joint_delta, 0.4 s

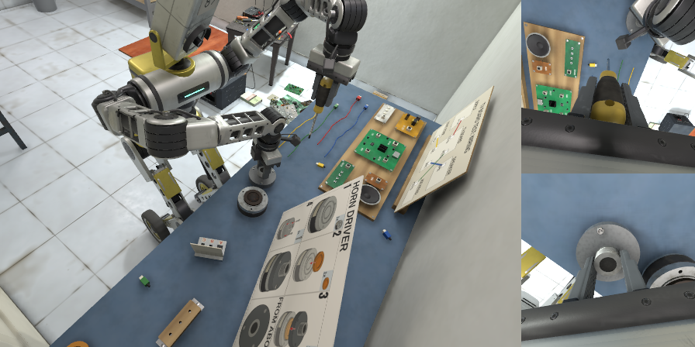R joints 112 4 -107 93 -67 75 15, 384 50 822, 0 0 -100, 92 -39 0, 33. L joints 147 21 -127 68 -39 102 133, 451 166 1092, 0 -1 -100, -99 -14 0, 32. Torso joints 238. Base. Camera 749 -440 1538, -39 51 -77, 71 69 10

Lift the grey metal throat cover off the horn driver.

R496500496502495495502517 L500500500500500500500485 B500500500
